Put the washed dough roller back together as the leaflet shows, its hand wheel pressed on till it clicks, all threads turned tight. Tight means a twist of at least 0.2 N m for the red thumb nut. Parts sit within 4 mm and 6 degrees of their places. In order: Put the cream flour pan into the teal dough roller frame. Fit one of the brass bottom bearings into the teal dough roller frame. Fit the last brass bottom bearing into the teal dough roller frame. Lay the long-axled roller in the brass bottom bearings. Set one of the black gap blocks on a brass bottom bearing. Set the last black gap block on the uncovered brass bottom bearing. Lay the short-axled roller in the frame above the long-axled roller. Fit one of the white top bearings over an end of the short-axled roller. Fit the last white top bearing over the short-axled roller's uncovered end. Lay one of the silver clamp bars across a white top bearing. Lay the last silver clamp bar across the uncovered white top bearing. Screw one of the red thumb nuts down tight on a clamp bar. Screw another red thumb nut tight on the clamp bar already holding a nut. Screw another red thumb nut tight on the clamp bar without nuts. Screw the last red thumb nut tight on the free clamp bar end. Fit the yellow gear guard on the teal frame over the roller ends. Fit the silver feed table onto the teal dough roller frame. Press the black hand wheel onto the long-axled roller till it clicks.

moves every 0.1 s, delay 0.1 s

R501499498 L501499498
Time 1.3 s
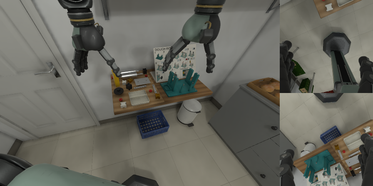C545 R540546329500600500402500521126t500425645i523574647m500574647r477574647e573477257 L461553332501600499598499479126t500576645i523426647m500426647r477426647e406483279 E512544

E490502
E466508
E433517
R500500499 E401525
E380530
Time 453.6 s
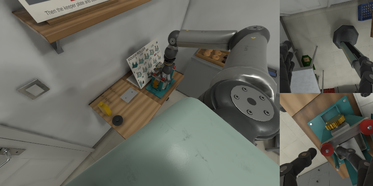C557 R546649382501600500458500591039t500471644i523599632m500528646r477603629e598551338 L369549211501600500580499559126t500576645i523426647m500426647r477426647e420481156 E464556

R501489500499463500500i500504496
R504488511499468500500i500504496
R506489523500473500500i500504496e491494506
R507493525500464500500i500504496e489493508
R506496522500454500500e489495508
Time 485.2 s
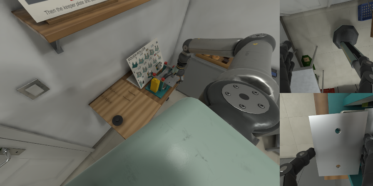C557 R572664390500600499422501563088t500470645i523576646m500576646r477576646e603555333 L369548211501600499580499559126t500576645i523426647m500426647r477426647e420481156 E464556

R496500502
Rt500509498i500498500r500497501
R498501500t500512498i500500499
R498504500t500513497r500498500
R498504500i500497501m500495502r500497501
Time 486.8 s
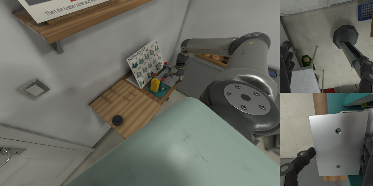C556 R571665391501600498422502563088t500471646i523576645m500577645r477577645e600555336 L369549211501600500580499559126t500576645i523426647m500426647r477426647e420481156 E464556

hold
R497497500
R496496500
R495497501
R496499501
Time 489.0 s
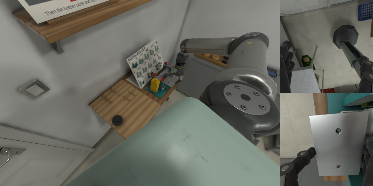C557 R571665391502600497422503563088t500471646i523577645m500577645r477577645e600556336 L369549211501600500580499559126t500576645i523426647m500426647r477426647e420481156 E464556

R495497501500500501500
R495499501
R496501501
R496503501
hold
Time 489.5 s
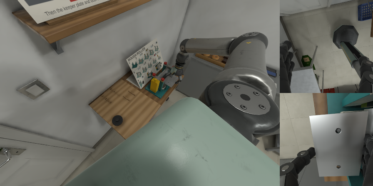C556 R570666391501600497423503563088t500471646i523576645m500577645r477577645e599556337 L369549211501600500580499559126t500576645i523426647m500426647r477426647e419481156 E464556

Rr500498501
Ri500498501
Rr500497501
Rm500497501
hold
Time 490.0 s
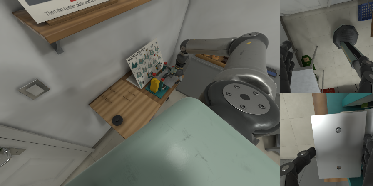C556 R570666391501600497423502563088t500471646i523577645m500577645r477577645e599556336 L369549211501600500580499559126t500576645i523426647m500426647r477426647e419481157 E464556

R498495502496499502500r500498501
R500491502492499505500
R499493502494500504500
R498497501i500498501m500497501
hold
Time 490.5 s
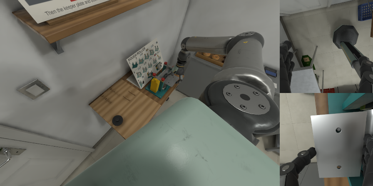C557 R571665391496599489422504563088t500472646i523577645m500577645r477578645e597556338 L369549211501600499581499559126t500576645i523426647m500426647r477426647e420481156 E464556

hold
hold
Rt500513497
R497498501r500498501
R496497501
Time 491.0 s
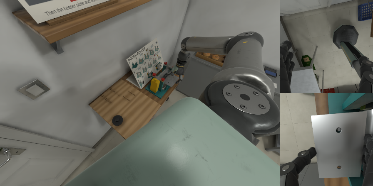C557 R571665391496599489422504563088t500472646i523577645m500577645r477578645e597556338 L369549211501600500580499559126t500576645i523426647m500426647r477426647e420481156 E464556

R495497502
hold
R495499502
R495501502
R495503502
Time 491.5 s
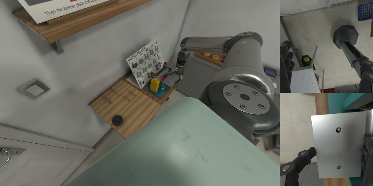C556 R571665391496599489422504563088t500472647i523577645m500577645r477578645e596556339 L369549211501600500580499559126t500576645i523426647m500426647r477426647e419481157 E464556

hold
hold
Rm500498501
hold
R496499501499499501500
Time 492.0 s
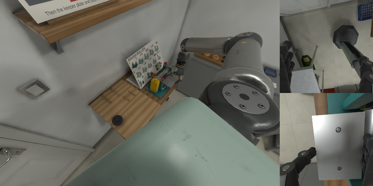C556 R571666391496599490422503563088t500472647i523577645m500577645r477578645e597557339 L369549211501600500580499559126t500576645i523426647m500426647r477426647e419481157 E464556

R498495501497499503500
R499491501495499505500
R499493501496500504500
R498497501499500502500m500498501
Rt500513497
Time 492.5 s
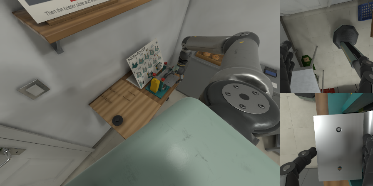C557 R571665391491598484422503562087t500473647i523577645m500578645r477579645e595557339 L369549211501600500580499559126t500576645i523426647m500426647r477426647e420481156 E464556

hold
hold
hold
R497497501
R497496500
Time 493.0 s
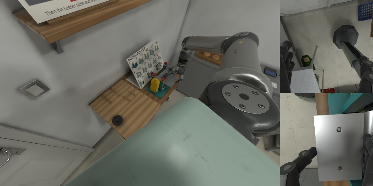C557 R571665391491598484422503562087t500473647i523577645m500578645r477579644e595557340 L369549211501600500580499559126t500576645i523426647m500426647r477426647e420481156 E464556

hold
R497498501
R497501501
R497503501
hold
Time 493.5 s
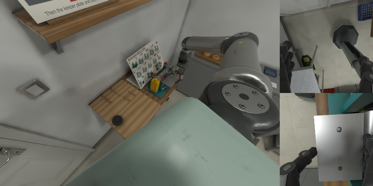C556 R571665391491598484422503562087t500474647i523577645m500579645r477580644e595557340 L369549211501600500580499559126t500576645i523426647m500426647r477426647e420481156 E464556

hold
Rt500512497
hold
Rt500512497
R496499501t500512497
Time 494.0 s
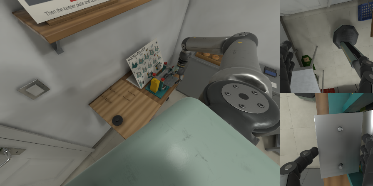C556 R571666391491598484422503562082t500476647i523576646m500576646r477577645e595557340 L369549211501600500580499559126t500576645i523426647m500426647r477426647e419481156 E464556

Rt500512497
Rt500512497
R496498501502500502500t500512497
R498500500505500504500t500513496
R499502499509499506500
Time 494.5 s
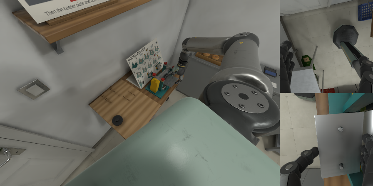C556 R572667390489598486422500563081t500478647i523576646m500576646r477577645e597557338 L369549211501600499580499559126t500576645i523426647m500426647r477426647e420481156 E464556

R500503498511499508500
R500503499510500507500t500512497
R499501500506500504500r500498501
R497499501503500502500
hold
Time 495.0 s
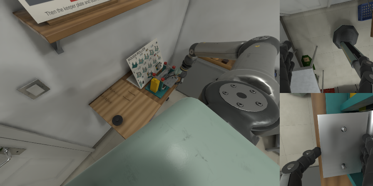C556 R573668390481598498422486561077t500482646i523575646m500576646r477576646e605556331 L369549211501600500580499559126t500576645i523426647m500426647r477426647e419481157 E464556

hold
Rt500508497
Rt500498501
Rt500476505m500499501r500498501
Rt500456503i500499501m500498501
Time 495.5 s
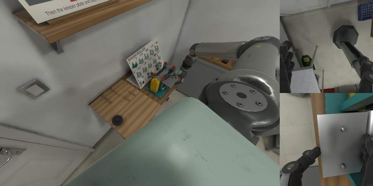C556 R573668390480598499422485561079t500479647i523575646m500576646r477576646e606556330 L369549211501600500580499559126t500576645i523426647m500426647r477426647e419481157 E464556

Rt500452498
Rt500464495
Rt500477493i500499500
hold
hold
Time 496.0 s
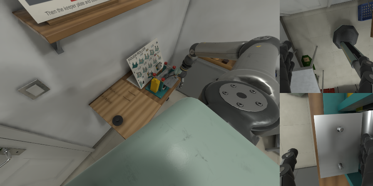C557 R572668390480598499422485561126t500430647i523574647m500574646r477574647e606556330 L369549211501600500580499559126t500576645i523426647m500426647r477426647e420481156 E464556

Rt500500499i500498500m500498500r500498500
Rt500505500i500494500m500494500r500494500
Rt500508500i500491500m500491500r500491500
R500498499t500510500i500490500m500490500r500490500
R500493498t500510500i500490500m500490500r500490500
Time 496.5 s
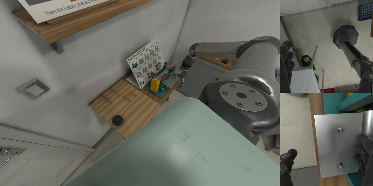C557 R572668390480598499422485561114t500434645i523565647m500565647r477565647e606556330 L369549211501600499580499559126t500576645i523426647m500426647r477426647e420481156 E464556

R500486498t500508500i500490500m500490500r500490500
R504482495t500506500i500496500m500496500r500497500
R507480490i500496500m500496500r500497500
R504478482t500497500i500499500m500499500r500500499
R497476476t500502501i500495500m500495500r500496500e516498478
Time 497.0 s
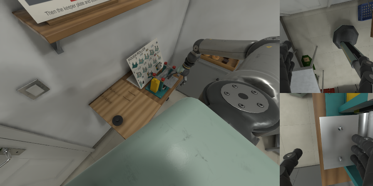C557 R574660387480598499422485561097t500442646i523556647m500557647r477557647e610554326 L369549211501600499580499559126t500576645i523426647m500426647r477426647e420481156 E464556

R483471480t500499500i500499500m500499500r500499500e511501485
R469466487500499499500t500502499i500501500
R460466490500498498500t500507500i500498500m500498500r500497500
R455468489500498498500t500501499i500501500m500501500r500500499
R454470489500499498500t500502500i500499500m500499500r500499500
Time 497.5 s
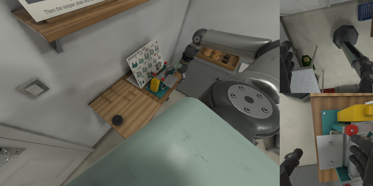C556 R560643379482598500421486560093t500444646i523554647m500554647r477554647e614552321 L369548211501600499580499559126t500576645i523426647m500426647r477426647e420481157 E464556

R455469488500499498500t500499500i500501500m500501500r500501500
R456469487500498498500r500501500
R457470488500498498500
R462474489500499498500e478489522 Le499499501
R466479490e479485519
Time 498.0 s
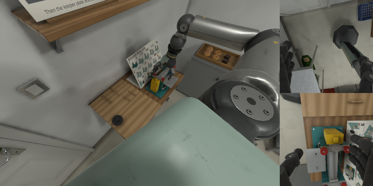C556 R534625373486599500419489558094t500443645i523554647m500554647r477555647e604549333 L369548211501600500580499559126t500576645i523426647m500426647r477426647e420481157 E464556

R468481490499499499500e479482517
R464483482499498498500e476476518
R458482476500499498500e471471518
R457487469500499498500e466472518
R458494464500498498500e464471516
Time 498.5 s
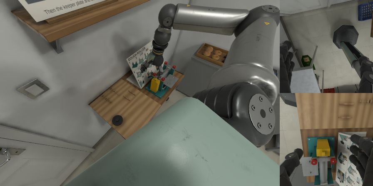C557 R515617364490599500418492557094t500443645i523555647m500554647r477555647e593538340 L369548211501600499580499559126t500576645i523426647m500426647r477426647e421481156 E464556

R459498462500498498500e461474515
R461498462500499498500e457479514
R461499462499499498500
R461499462499499499500
R461500462500499499500
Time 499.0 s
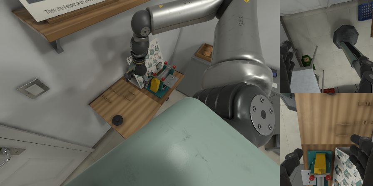C557 R490616342495600500416496554094t500443645i523555647m500554647r477555647e565524350 L369548211501600499580499559126t500576645i523426647m500426647r477426647e421481156 E464556

R461499463500498498500e442487505
R461499463500498498500e441487501
R460499462500499499500e442491497
R461502462500499498500e440496494
R462507464500499498500e441500491
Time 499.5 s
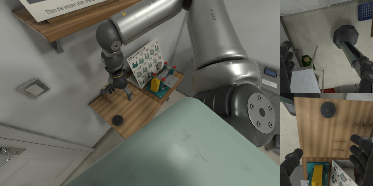C556 R468617321499600500415499552094t500443645i523555647m500554647r477555647e533519350 L369548211501600500580499559126t500576645i523426647m500426647r477426647e421481156 E464556

R469521470500499499500e448510492
R477536478e457522495
R489546488e471532500
R498552496e482541504
R502553500
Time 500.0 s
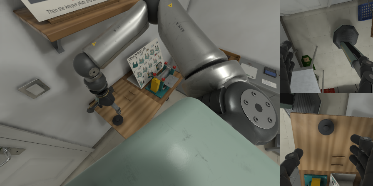C556 R457637311501600500414501551094t500443646i523555647m500554647r477555647e512532348 L369549211501600500580499559126t500576645i523426647m500426647r477426647e422481157 E464556

R503554500
R502554499
R501554499
R501552500e498544499
R502547500e499541497
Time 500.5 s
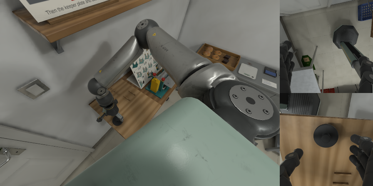C556 R457667310501600500414500551094t500443646i523555647m500554647r477555647e507555348 L369549211501600500580499559126t500576645i523426647m500426647r477426647e421481156 E464556

R503527500e500523498
R502508500
hold
hold
hold
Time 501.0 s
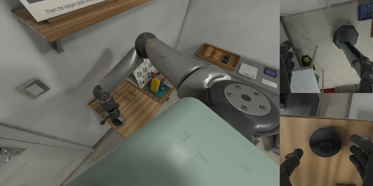C556 R457674310500600500414500551094t500443646i523555647m500554647r477555647e507561347 L369548211501600500580499559126t500576645i523426647m500426647r477426647e421481156 E464556

hold
R502510501
R502521501500501500500
R502522500e500521496
R502516500e505520498
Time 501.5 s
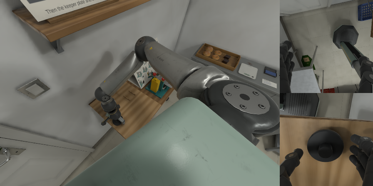C556 R457681310500600500414500552094t500443646i523555647m500554647r477555647e507566346 L369548211501600500580499559126t500576645i523426647m500426647r477426647e422481156 E464556

R502509500e503514498
Re501505499
hold
hold
Rt500502500i500499500m500499500r500498500
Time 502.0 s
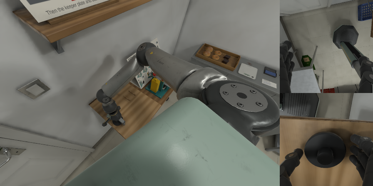C556 R457684311500600500414500552094t500443646i523555647m500554647r477555647e508570346 L369549211501600500580499559126t500576645i523426647m500426647r477426647e421481156 E464556

Rt500505500i500496500m500496500r500495500
R502499500r500495500
Ri500496500m500495500r500495500
Ri500496500m500495500r500495500
Rt500502500i500496500m500495500r500495500
Rt500502499i500496500m500495500r500495500
